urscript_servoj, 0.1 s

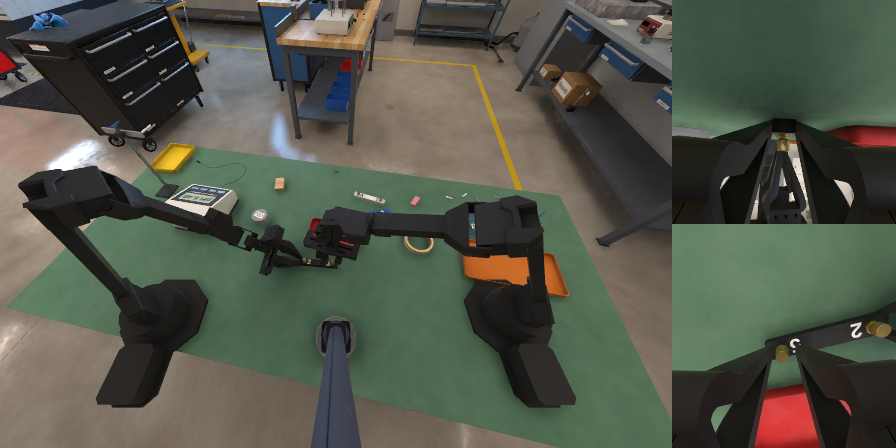R joints 73 35 73 0 71 90, 210 13 887, 0 0 -100, 30 95 0, 21. L joints 45 15 140 109 44 -152, 223 116 865, -11 -82 -56, 99 -13 0, 19. Head 0 55. Camera -88 0 1508, 57 0 -82, 0 -100 0
servoj([1.2692, 0.6191, 1.2819, -0.0009, 1.2442, 1.5772]) # right
rq_move(175) # right
servoj([0.7911, 0.2698, 2.4417, 1.9069, 0.7659, -2.6529]) # left
rq_move(181) # left
set_head([0.0002, 0.9600])

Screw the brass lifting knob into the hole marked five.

servoj([1.2692, 0.6208, 1.2818, -0.0008, 1.2560, 1.1302]) # right
rq_move(219) # left
